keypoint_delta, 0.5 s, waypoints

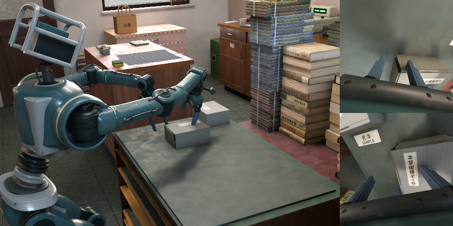R 51 613 1662, -22 95 24, 36 30 -88, 109. L -77 653 1638, 25 97 -5, 91 -22 36, 50. Base. Camera 726, -2 34 94, 100 5 0

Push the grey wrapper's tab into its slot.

R500511501499498504501501496 L500501500 B500500500
